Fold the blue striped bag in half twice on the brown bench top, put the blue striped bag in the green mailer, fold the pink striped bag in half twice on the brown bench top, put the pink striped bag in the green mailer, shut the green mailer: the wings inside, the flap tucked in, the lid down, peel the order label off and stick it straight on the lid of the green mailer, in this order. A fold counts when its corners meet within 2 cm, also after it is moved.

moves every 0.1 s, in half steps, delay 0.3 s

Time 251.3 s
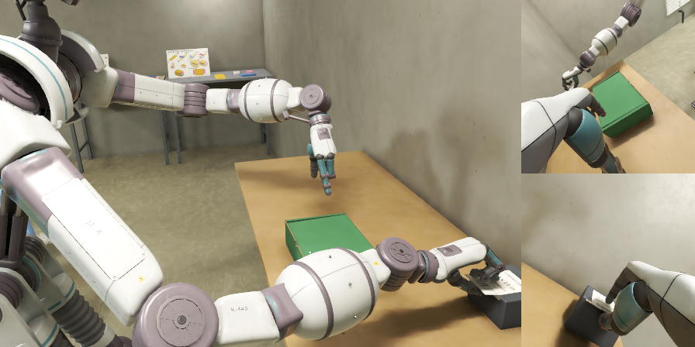C520 R616644448563577510576436512008t522538653i524578655m509555593e463609382 L543623557499600505481495598077t521508653i521377655m509445592e441570626

R497496499t499505500i500495500
Rt500501500i501495500
R496498502i500495500
R496498502i501495500
R496498500t500503500i500497500
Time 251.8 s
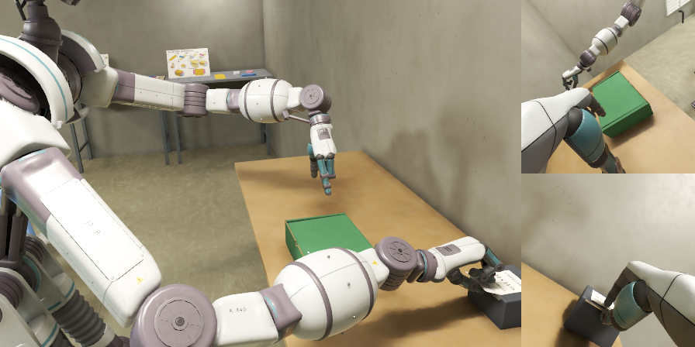C520 R615643448563577510576436512000t521543654i524571655m509555593e463609381 L543623557499600505481495598077t521508653i521377655m509445592e441570626

Rt501507498i501496498m500500498
R497500499t501509498i501495498m500499496
R497498499i501494498
Rt500505499m500500496
Ri501493498m500500496
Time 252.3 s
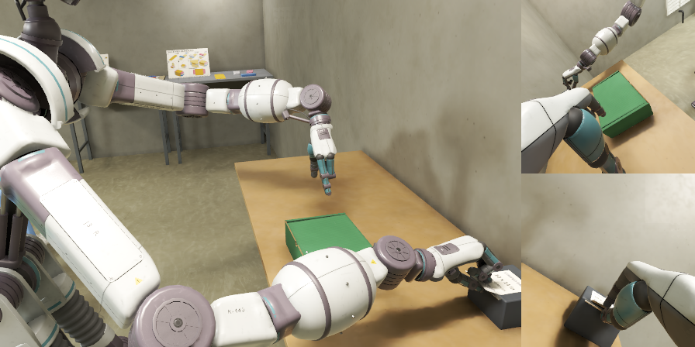C520 R615643448563577510576436512000t522547653i525567655m509555591e462609381 L543623557499600505481495598077t521508653i521377655m509445592e441570627

Rm500500496
R498500501m500500496
Rm500500496
R500492500m500500496
R505478502m500501497
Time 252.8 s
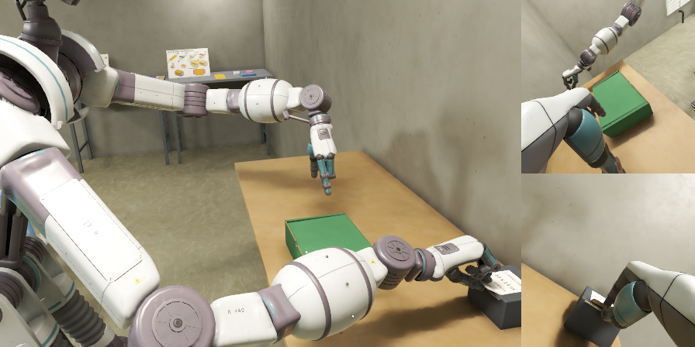C520 R615643448563577510576436512000t522548653i525567655m509554585e462609381 L543623557499600505481495598077t521508653i521377655m509445592e441570627

R512460504
R519450503i501494498
R520446502e526464489
R520446502e528462490
R520444502e527462491
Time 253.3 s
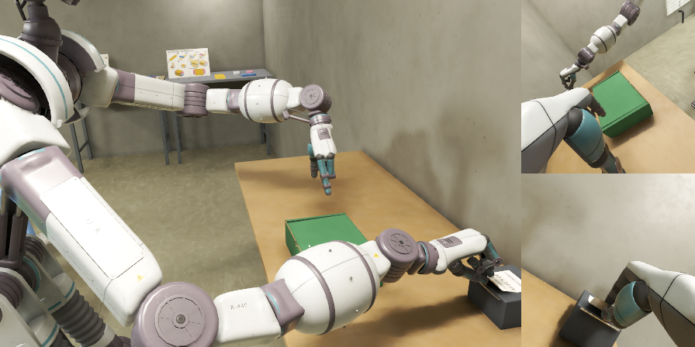C520 R616638448564577510576436512000t521548653i525566655m509555581e464607380 L543623557499600505481495598077t521508653i521377655m509445592e441570627

R519444503e523466493
R512442502e520468490
R503442501e513470484
R497444499e508472482
R493452499e506476482
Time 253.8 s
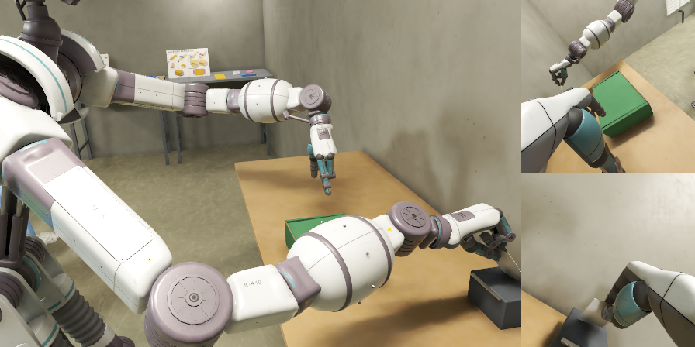C520 R621624449563577510576436512000t521548653i525565654m509555581e470598378 L543623557499600505481495598077t521508653i521377655m509445592e441570626

R494468500e503484486
R496484500
hold
R502498499
hold
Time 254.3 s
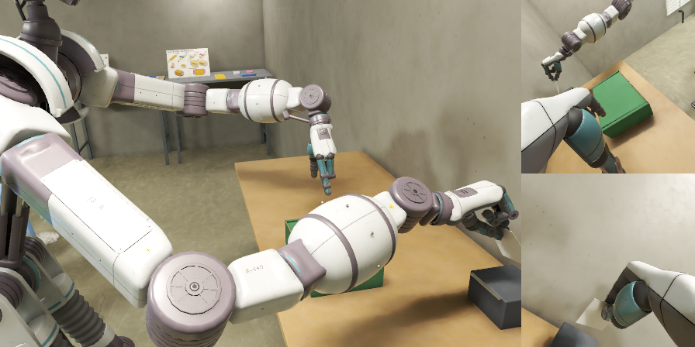C520 R620612449563577510576436512000t521548653i525565654m509555581e472592374 L543623557499600505481495598077t521508653i521377655m509445592e441570626

R498500501
R487500510
R469502519502502499500
R445504535503502497500
R427504548505502496500
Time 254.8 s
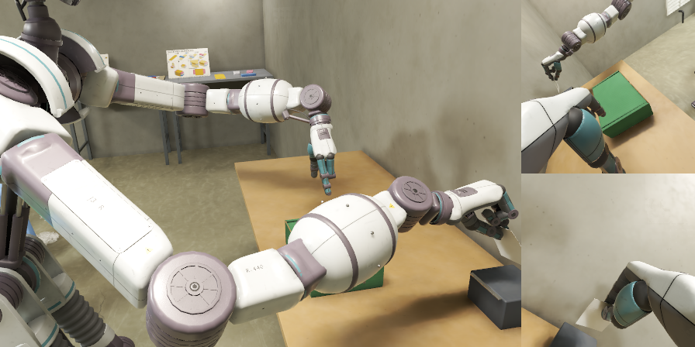C520 R620612449563577510576436512000t521548653i525565654m509555581e472592374 L543623557499600505481495598077t521508653i521377655m509445592e441570627

R413502557505502496500e462542496
R408504560505502496500e461542499
R406504560504502494500e460544502
R404506561505502496500
R405506563505502496500
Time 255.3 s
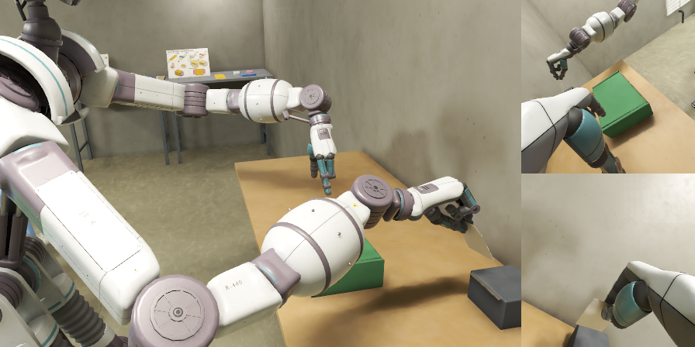C520 R604613460565575512574434509000t521548653i525565654m509555581e465600373 L543623557499600505481495598077t521508653i521377655m509445592e441570627

R405506563505502496500
R405506563505502496500e463546520
R405504563505502496500e465542521
R405504563505502496500e465542525
R407508562505502496500e464546532
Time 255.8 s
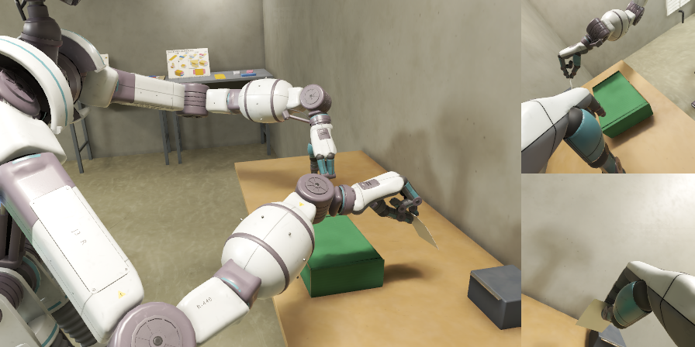C520 R577613477569571514571430504000t521548653i525565654m509555581e453614376 L543623557499600505481495598077t521508653i521377655m509445592e441570627

R410510561505502496500e462546535 L501502497
R415514561503502497500e463544537 L501504493
R427522554e465540536 L504506483500502500500
R438532549501500497500e466536533 L506508472
R448544543e468532528 L508512462500502500500
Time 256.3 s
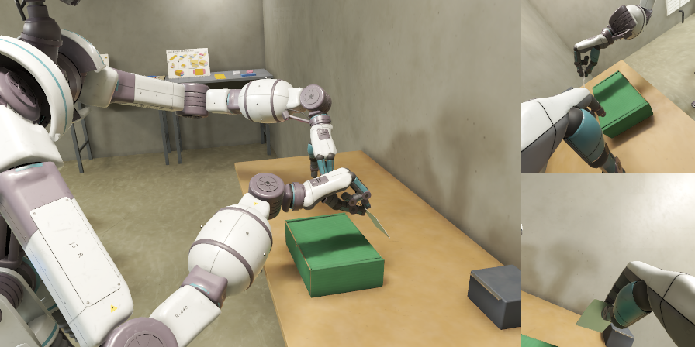C520 R554615492572568516569427500000t521548653i525565654m509555581e444625384 L543623556499600505481495598077t521508653i521377655m509445592e441570626

R457544533 L511512454
R467540520t502504499 L511512448500502500500
R476534505 L508512447
R480528498 L508510445
R481528495501500502500 L508512447
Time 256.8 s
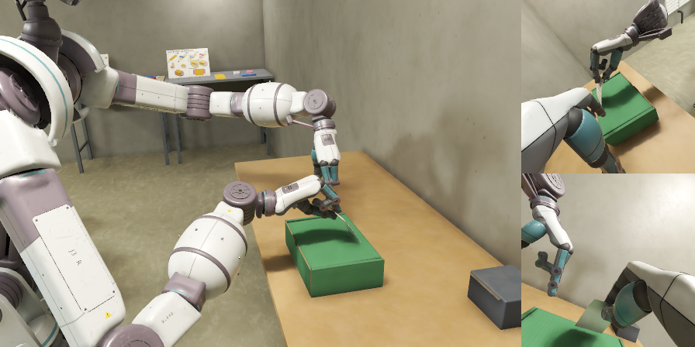C520 R541624502573567516568426499000t521548653i525565654m509555581e436633390 L545626547499600505483495598077t521508653i521377655m509445592e446572621

R481524497e486502493 L509512444
R486520497 L510514446
R488518498 L509514444e523504473
R490518498 L508516447
R490514498 L509510453
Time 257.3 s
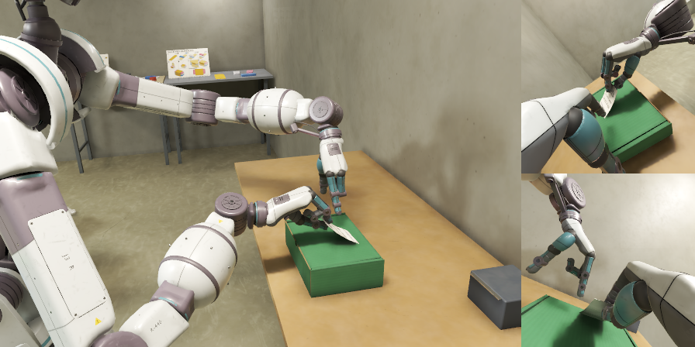C520 R537630501572567517568427499000t522548653i525565654m509555581e431634389 L547629533499600505483495598077t521508653i521377655m509445592e452575614

R491512499 L506508463
L503504477
R498502501 L501502491
hold
hold
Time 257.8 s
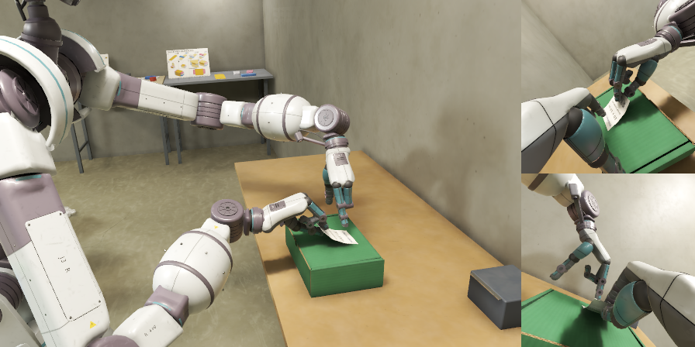C520 R534634501572567517568427499000t522548653i525565654m509555581e429635388 L549632523499600505483495598077t521508653i521377655m509445592e456576609

R500500500500504500500
R501500502500506500500
R500500504500508500500
R500500504500508500500
hold
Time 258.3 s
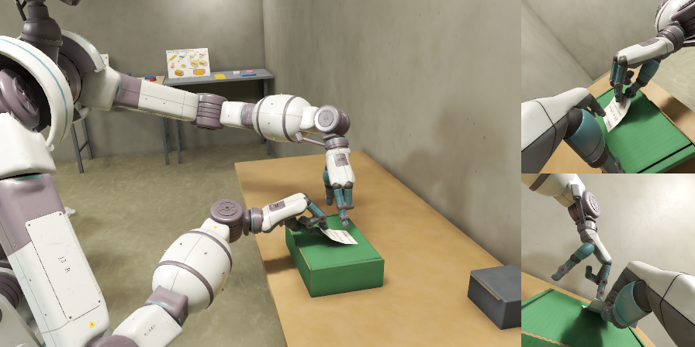C520 R534634501573567515568427498000t522548653i525565654m509555581e428636389 L549632522499600505483495598077t521508653i521377655m509445592e457577608

R500500500
hold
hold
L500512500
L500526500
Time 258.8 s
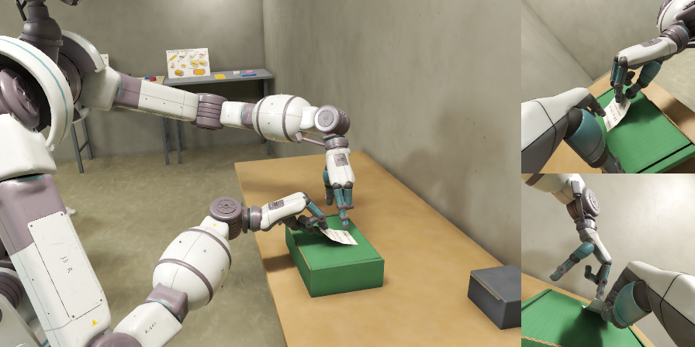C520 R534634501573567513568427495000t522548653i525565654m509555581e428637392 L549632522499600505483495598077t521508653i521377655m509445592e456577608

L497536499
R500500500 L497536499
L499534498
L499530498
L499518498
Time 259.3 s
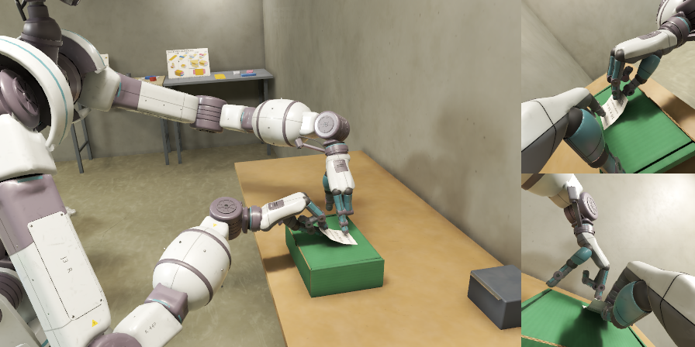C520 R534634501573567513568427495000t522548653i525565654m509555581e427637392 L549637522499600505483495598077t521508653i521377655m509445592e456579607

L498516501i500497499
hold
hold
L500512500
R500500500498500505500 Li501496499
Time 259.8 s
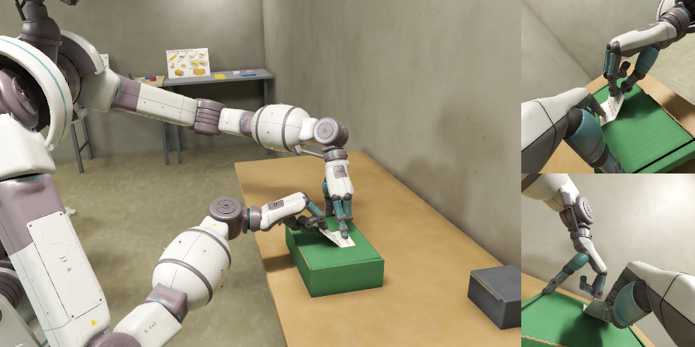C520 R534634501573567513568427495000t522548653i525565654m509555581e427637392 L549640522500600503483497599077t521508653i521377655m509445593e455581607

R503500501496500512500
R507500501496500521500e525492507
R509504501496500532500 Li501497499
R512506502496500536500
R512508502494500539500
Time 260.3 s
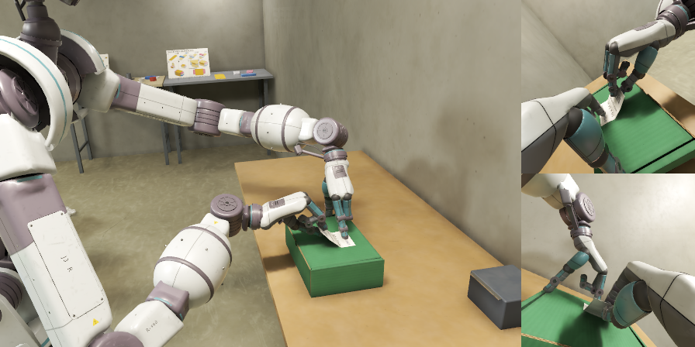C520 R534634501570571511572430496000t522548653i525565654m509555581e428637393 L549641522500600502483498599078t521508653i521376654m509445593e455582607

R512506502493500540500e549486525
R512504502493500540500e553482528
R514504503494500539500e552482533 Li501495499
R514504503494500539500
R512504502494500537500
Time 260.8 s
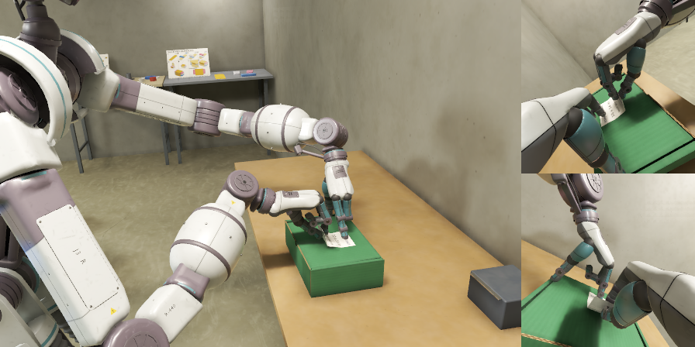C520 R535636501544590507590456499000t522548653i525565654m509555581e437634397 L549641522500600503483498599077t521508653i521377655m509445593e455581607

R510504502495500530500 Li501496499
R507502501497498519500 Li501497499
hold
R503502501499500503500 Li501499500
hold
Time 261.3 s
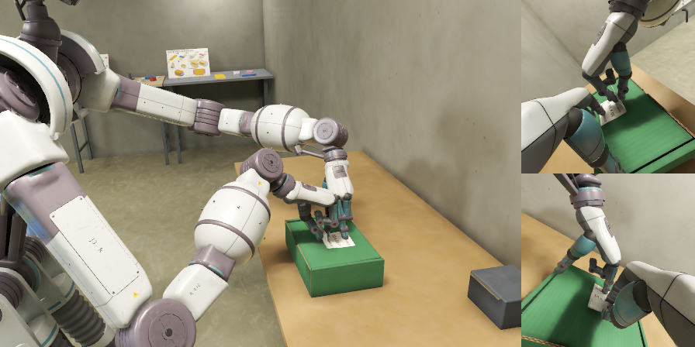C520 R536638502515599503599485501000t522548653i525565654m509555581e449630406 L549641522500600503483498599079t521508653i522374654m509445593e455581607

Li501500500
Rt501504499i500497499 Li501500500
R499502498501500502500t500501500i500499500 Lt500498500i500502501
R497502497500500504500t500499500i500501500 Lt500493502i500509503m500501498
R497502497499500507500 Lt500491502i500511503m500501496
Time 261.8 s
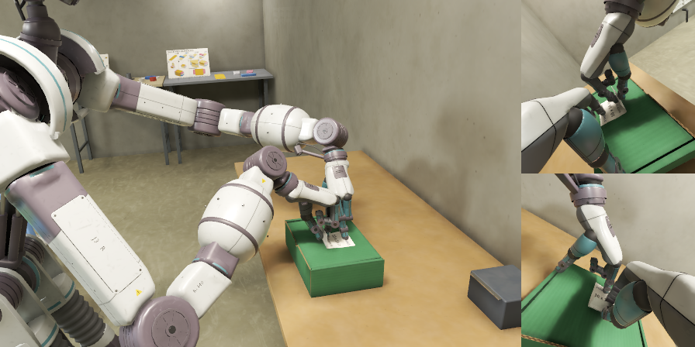C520 R536638502514599502599486501000t522548653i525565654m509555581e450630407 L549641522500600503483497599079t521508653i522373654m509445593e455581607

R497500497499498509500t500498500i500501500 Lt500494501i500509502
R496500495502494510500i500501500 Lt500498500i500506501m500500496
R493498494503490512500t500497500i500503500 Lt500502500i500504501m500500496
R490496496504486516500t499492500i499509500m500499503 Lt500503499i500503501m500500496
R486494497507484517500t498487499i498514499m500499507 Lt500504499i500503501m500499497
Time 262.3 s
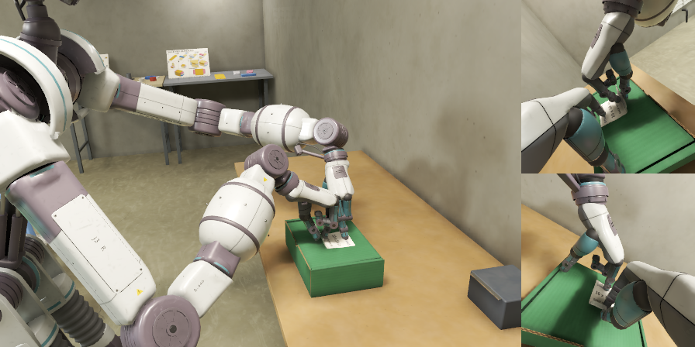C520 R535638501508600502600492502000t523546653i525567655m509555581e450630407 L549640521500600502483498599070t521501655i521376654m509446588e455581607

R486492497508484518500t497482499i497517499m500501506 Li500502501m500499500
R488496496507486517500t498479499i498515500m500501505 Lt500503499m500500502
R493500499t498478499i498515500m500500503 Lm500500503
R499502498502496504500t500489500i499510500m500500503 Lt500502500m500501503
Rt501494501i499509500m500500503 Li500502501m500500503
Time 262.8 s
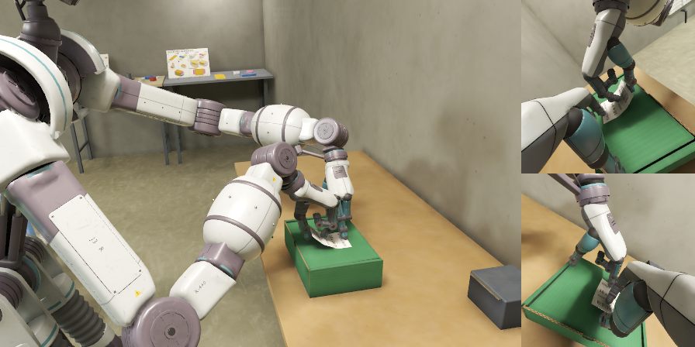C520 R531637500495600507599504514015t521533652i523582654m509555587e451629405 L549640521500600503484497599075t521505654i522375654m509445585e455581607

R502502499m500500503 Lt500502500i499501501m500500506
hold
hold
Li499502501
Li499503501
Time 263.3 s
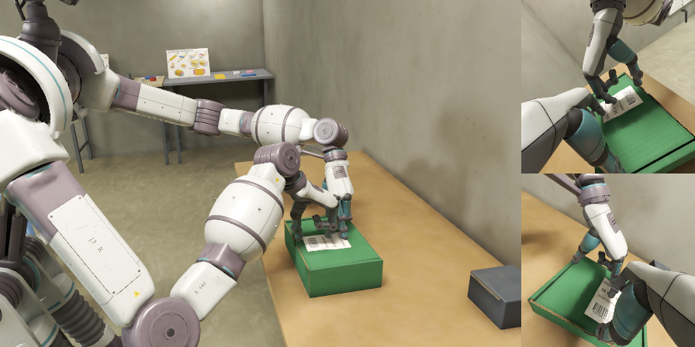C520 R530637500492599508598507517039t521517653i521597654m509555592e451628404 L549641522500600503484497599078t521508653i522374654m509446592e455581607

hold
R504504500 Li499504501
hold
Li500504501
Li500505501
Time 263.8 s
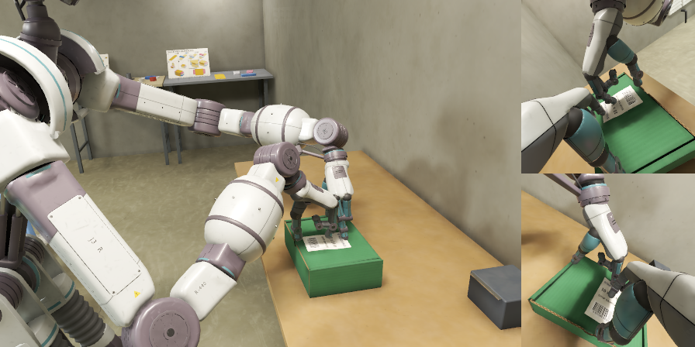C520 R530637500492599508598507516039t521517653i521597654m509555592e451628404 L549641522500600503484498599079t521509653i521374654m509446593e455581607

hold
hold
R493502499
R481502497
R472504496e488504487 Li499506501
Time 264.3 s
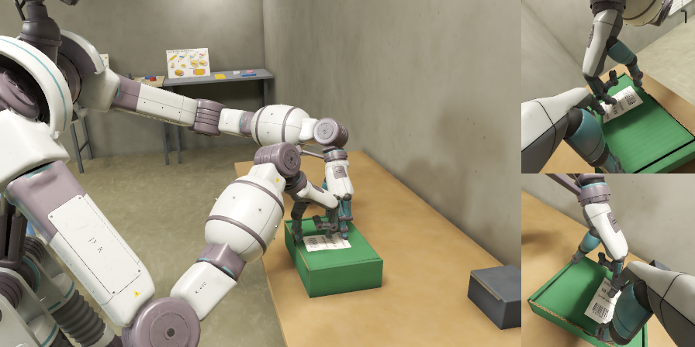C520 R531638500492599508598507516039t521517653i521597654m509555592e451628404 L549641521500600502484498599078t521509653i522374654m509446593e455581607

R469504498e488504487 Li499508502
R469504498 Li500510502
R471506499 Li500511503
R478514498 Li500513503
R485518500 Li500514503
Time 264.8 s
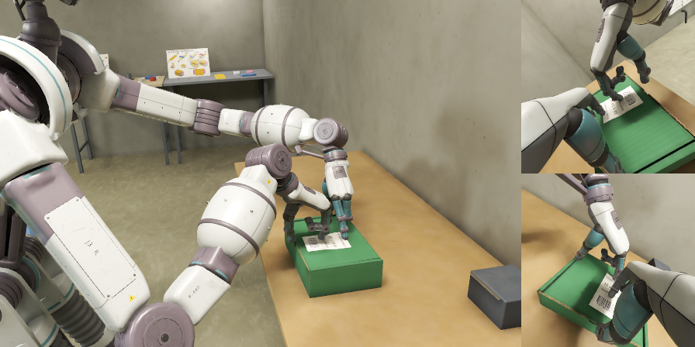C520 R524638500492599508598507516039t521517653i521597654m509555592e448630401 L549640521500600502484498599078t521509653i521375654m509446593e455582607

R494514500 Li500514503
Li501515503
R502506499 Li501515503
Ri500500501 Li501515503
hold
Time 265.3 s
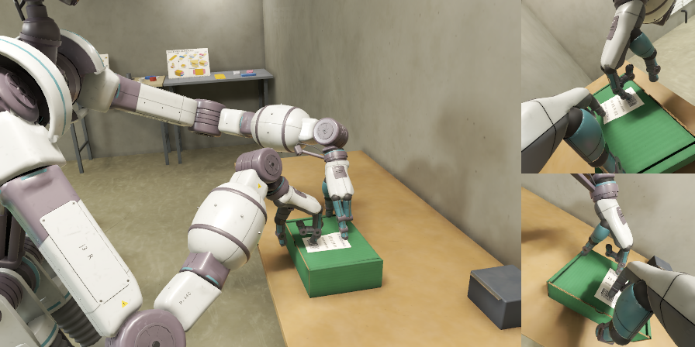C520 R520640499493599508598506516039t521517653i521598654m509555592e445631400 L549640521500600502484498599077t521509653i521377655m509446593e455582607

R502506499
R502506495
R503508492i501500500
R504508490
hold
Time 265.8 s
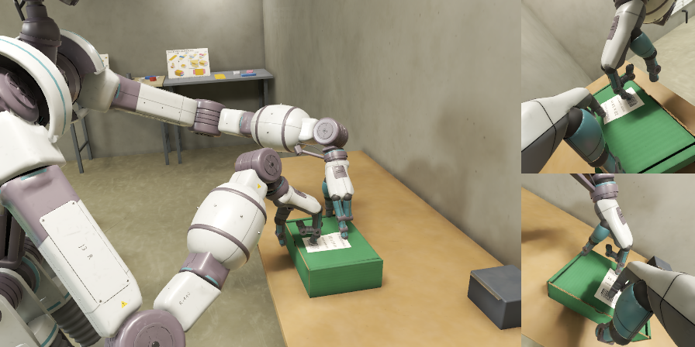C520 R520640499493599508598506517039t522517653i521598655m509555592e445631400 L549640521500600502483498599076t521509653i521379655m509446593e455582607

R504506494i499500500
hold
hold
Ri498501500
L499514507i502512502
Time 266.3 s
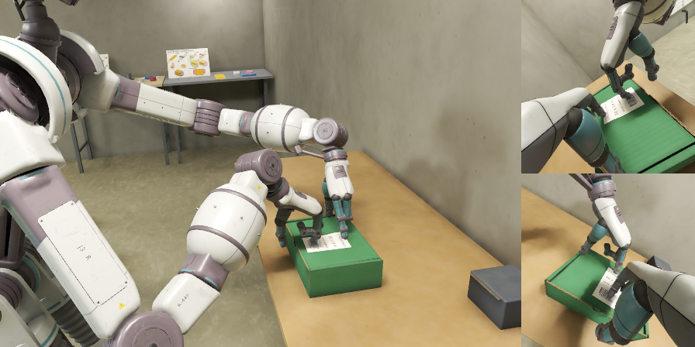C520 R520640498493599508598506517039t522517653i523598655m509555592e444631398 L549640521500600502483498599076t521509653i521380655m509446593e455582607

R498506501 L489514505
R494506500 L477512501e495492513
R489508500 L466512497
R492508501 L465512495
R508508503 L480514498
R526506506i500496499 L498514501
R538506508i500497499 L512514504i503506501
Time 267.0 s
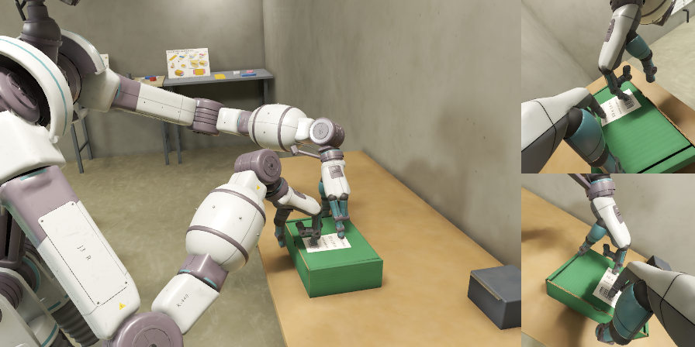C520 R519640498493599508598506517041t521517653i520601655m509555592e444631398 L545640520501600502482498598074t521509653i520384656m509446593e452581610

R542506508 L518514506i503505501
R544506506 L520514507
R544506506i500504501 L520514507
R540506507 L520516507
R535506507i500506501 L519516505
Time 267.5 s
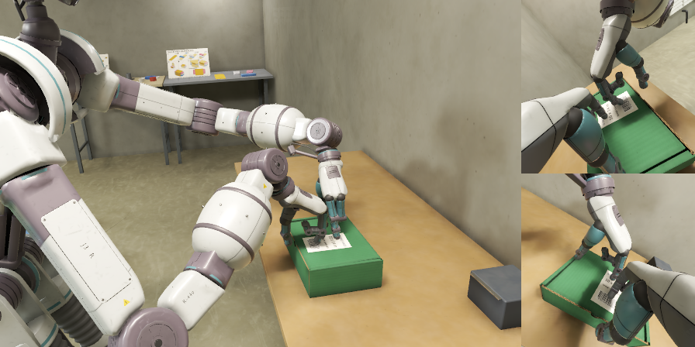C520 R525640499492599508598506517037t522517653i522594654m509555592e448630402 L545640520500600502483498599073t521509653i524386657m509446593e453581609

R524506505i499507501 Li498504501
Ri499509501 Li497504500
R508508503i499510501 Li497502500
Ri499510500 Li497500499
R505508502499500503500 Li497500499
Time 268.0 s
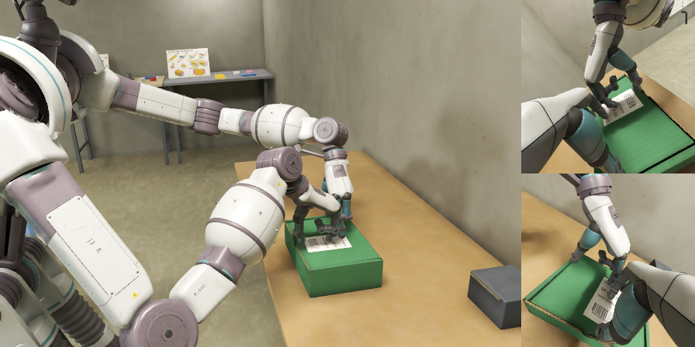C520 R532640500493599508598506516037t521517653i522594654m509555592e451629404 L548640521499600502484498599072t521509653i524387657m509446593e455581607

R505500502i500510500 L504508500i498499499
R505486502e516488502 L504492498
R502462495 L499468507i499499500
R498434479i501502500 L489438520i501498500
R489426457i501499500 L476426542i501497500
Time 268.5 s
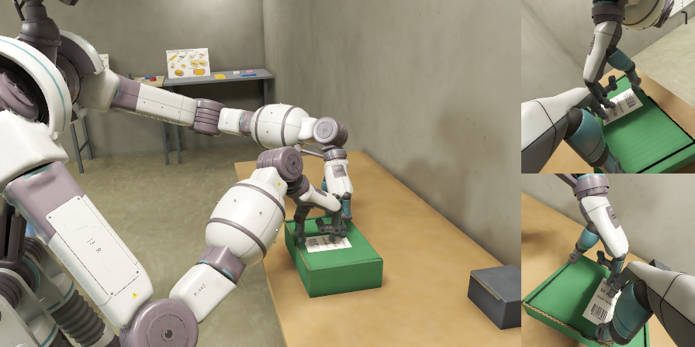C520 R533640500493599508599506515039t522517653i521599655m509555592e451629404 L548640521499600502483498599073t521509653i521386656m509446593e455581607

R480432435i500494500 L465430566i501492499e468460559
R477444419i500494500 L459440580i500491499e456462566
R479448411i500495500 L458446587
R481450413 L461446583
R481454417 L462452581
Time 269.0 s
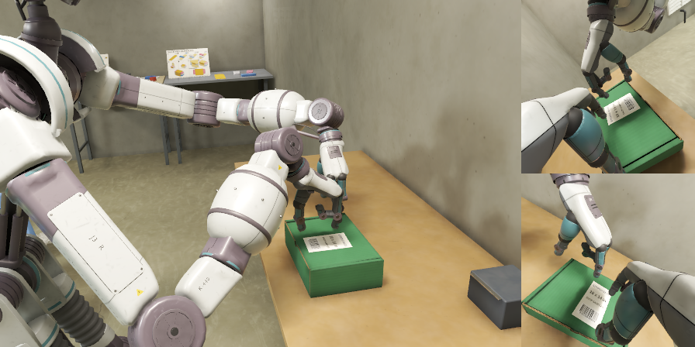C520 R531626492492599508599506516042t522517653i522603655m509555592e454625399 L545626529500600505483495598074t521509653i521382656m509446593e452574615

R483460431 L467458568
R488470449 L477470550
R492484471 L486484529
R498496486 L495496513
hold
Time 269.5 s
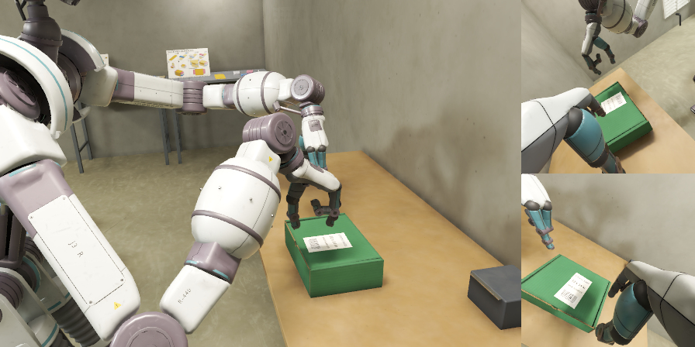C520 R526613472492599508599506516039t522517653i521598655m509555592e451620384 L535613549500600505483495598077t521509653i521377655m509446593e439567629

hold
hold
L500500500
hold
R498500501
